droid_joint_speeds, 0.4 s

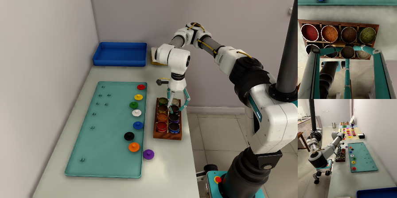R joints 109 68 -86 135 -82 97 8, 374 -217 54, -1 -2 -100, -51 -86 2, 42, tips 0 -26 198, 24 14 199, -24 14 199. Torso joints 169. Base. Camera 482 488 753, 2 -74 -67, -100 -3 0

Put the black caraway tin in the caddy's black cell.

[0.00, 0.00, 0.00, 0.00, 0.00, 0.00, 0.00, 0.74, 0.000, -0.051, 0.014, 0.068, 0.041, 0.024, -0.067, 0.041, 0.023, 0.000, 0.000, 0.000, 0.000]
